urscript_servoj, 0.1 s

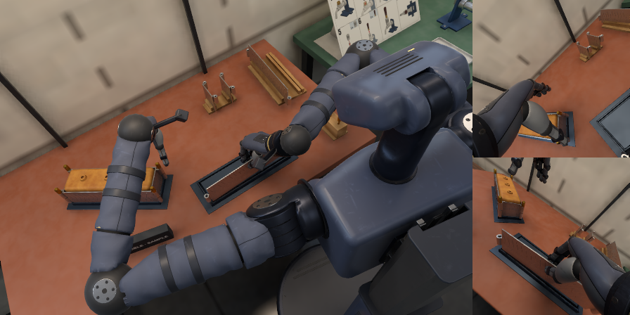R joints 89 -4 -94 118 -139 86 -74, 349 187 104, 4 24 -97, 92 37 13, 0, tips 15 41 124, 20 55 126, 4 53 125, -12 49 122, -27 51 110. L joints 44 93 -24 122 83 -74 32, 445 400 212, 0 0 -100, -100 0 0, 96, tips 15 12 123, 21 -106 124, 4 -106 125, -13 -107 122, -28 -104 102. Torso joints 680. Base. Camera -178 318 946, 55 -10 -83, -37 -92 -13
servoj([1.5491, -0.0643, -1.6342, 2.0642, -2.4177, 1.5028, -1.2855]) # right
rq_move(255) # right
set_thumb([0.015, 0.041, 0.124]) # right
set_index([0.020, 0.055, 0.126]) # right
set_middle([0.004, 0.053, 0.125]) # right
set_ring([-0.012, 0.049, 0.122]) # right
set_little([-0.027, 0.051, 0.110]) # right
servoj([0.7742, 1.6181, -0.4226, 2.1219, 1.4550, -1.2958, 0.5540]) # left
rq_move(0) # left
set_thumb([0.015, 0.012, 0.123]) # left
set_index([0.021, -0.106, 0.124]) # left
set_middle([0.004, -0.106, 0.125]) # left
set_ring([-0.013, -0.107, 0.122]) # left
set_little([-0.028, -0.104, 0.102]) # left
set_torso([0.680])
set_base([0.000, 0.000, 0.0000])

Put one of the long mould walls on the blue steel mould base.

servoj([1.5551, -0.0830, -1.6410, 2.0540, -2.4050, 1.5247, -1.2869]) # right
rq_move(254) # right
set_thumb([0.015, 0.056, 0.118]) # right
set_index([0.020, 0.044, 0.122]) # right
set_middle([0.004, 0.049, 0.123]) # right
set_ring([-0.012, 0.048, 0.121]) # right
set_base([0.000, 0.000, -0.0003])
